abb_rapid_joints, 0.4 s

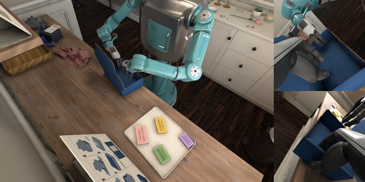R joints 39 34 -37 111 68 -78 -31, 435 -105 845, 1 3 -100, 19 98 3, 27, tips 15 26 125, 21 68 126, 4 68 126. L joints 64 26 -49 89 89 -84 -51, 489 67 913, 0 -7 -100, 17 98 -7, 24, tips 15 -27 125, 21 -67 125, 4 -66 125. Torso joints 268. Base. Camera 910 531 1575, -45 -41 -80, -70 71 3
T_ROB_R: MoveAbsJ [39.2,33.6,-36.9,111.4,67.8,-78.2,-31.4], vmax, fine, tool0;
T_ROB_R: g_MoveTo 27.1;
T_ROB_R: Set_thumb [14.7,25.9,124.7];
T_ROB_R: Set_index [21.3,67.8,125.5];
T_ROB_R: Set_middle [3.9,68.2,125.7];
T_ROB_L: MoveAbsJ [64.0,26.1,-48.7,89.0,88.6,-83.9,-50.8], vmax, fine, tool0;
T_ROB_L: g_MoveTo 24.1;
T_ROB_L: Set_thumb [15.2,-27.3,124.6];
T_ROB_L: Set_index [21.4,-66.6,125.3];
T_ROB_L: Set_middle [4.4,-66.3,125.3];
Set_torso [268.4];
Set_base [0.0,0.0,0.0];

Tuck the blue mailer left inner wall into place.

T_ROB_R: MoveAbsJ [39.7,33.6,-36.8,111.7,68.1,-78.8,-30.9], vmax, fine, tool0;
T_ROB_R: g_MoveTo 29.2;
T_ROB_R: Set_thumb [14.9,25.6,124.7];
T_ROB_R: Set_index [21.3,69.0,125.6];
T_ROB_R: Set_middle [3.9,69.2,125.7];
T_ROB_L: MoveAbsJ [59.2,32.5,-47.4,90.5,89.7,-84.6,-57.3], vmax, fine, tool0;
T_ROB_L: g_MoveTo 33.6;
T_ROB_L: Set_thumb [15.2,-23.8,124.6];
T_ROB_L: Set_index [21.4,-70.6,125.4];
T_ROB_L: Set_middle [4.4,-70.7,125.3];
